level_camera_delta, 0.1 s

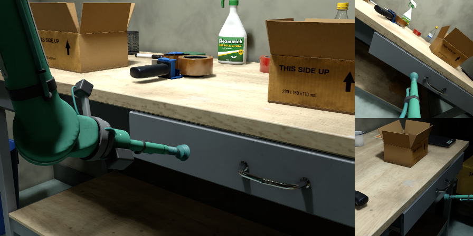R 12 285 760, 65 36 67, 68 -66 -31, 40. Camera 1095, 0 27 96, 100 0 0

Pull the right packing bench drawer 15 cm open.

R523516498506496483500
